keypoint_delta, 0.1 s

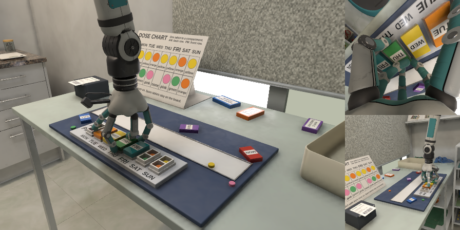R -118 338 615, 0 100 2, 67 -2 74, 52, tips 0 -52 147, 112 -37 130, 15 19 147, -15 19 147, 9 3 131. Base. Camera 383, 0 40 92, 100 1 0

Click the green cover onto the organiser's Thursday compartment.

R499496500512500512492500490t500509499i500500499m500496499r499497500l490496508 B500500500
